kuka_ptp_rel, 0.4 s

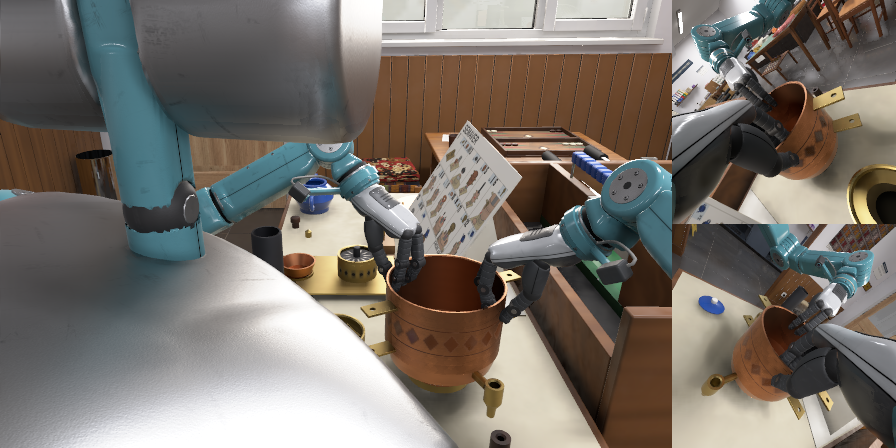R joints 95 16 -68 69 106 -74 -51, 583 15 154, -2 13 -99, -14 98 13, 0, tips 15 43 123, 23 56 125, 6 56 125. L joints 74 41 -39 93 96 -84 -41, 561 173 152, 2 -13 -99, -14 98 -13, 0, tips 16 -38 124, 27 -51 126, 7 -51 125. Torso joints 153. Base. Camera 29 -243 529, 64 65 -40, 71 -70 -1

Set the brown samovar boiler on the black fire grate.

R: PTP_REL {A1 1.57, A2 -0.28, A3 0.69, A4 -0.44, A5 0.59, A6 -1.35, A7 0.87}
L: PTP_REL {A1 2.34, A2 0.21, A3 -0.55, A4 -0.09, A5 1.23, A6 -0.83, A7 1.28}
SET_torso({t1 1.1})
